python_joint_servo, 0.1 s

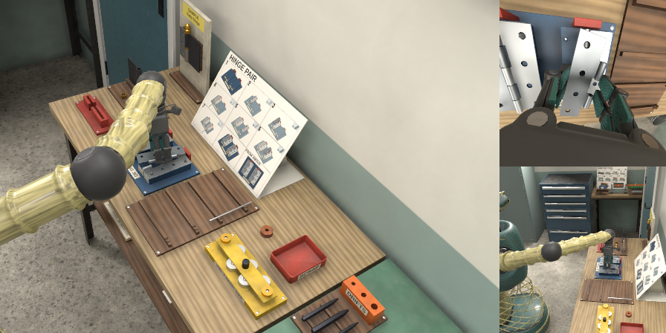R joints 123 33 52 85 -67 -84 -112, 836 -252 73, -5 -18 -98, -47 -87 18, 51. Torso joints 438. Base. Camera 20 -1196 1216, 59 43 -69, 65 -75 9
arm.servo_j([2.140, 0.578, 0.907, 1.487, -1.169, -1.474, -1.949])
arm.gripper.move(0.051)
torso.move(0.438)
base.move(0.000, 0.000, 0.000)

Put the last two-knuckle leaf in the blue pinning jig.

arm.servo_j([2.122, 0.550, 0.918, 1.465, -1.186, -1.485, -2.123])
arm.gripper.move(0.040)
